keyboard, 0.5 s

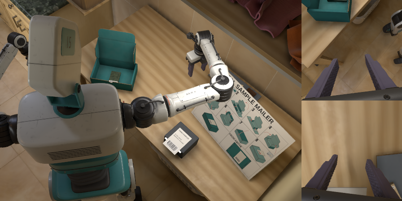R 261 1328 924, 3 100 2, 88 -4 47, 66. L -441 1308 900, 42 91 2, 3 0 -100, 62. Base. Camera 1430, 2 87 49, 100 -2 0

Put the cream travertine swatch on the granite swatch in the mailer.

R> d104 w16 k4 q21 l2
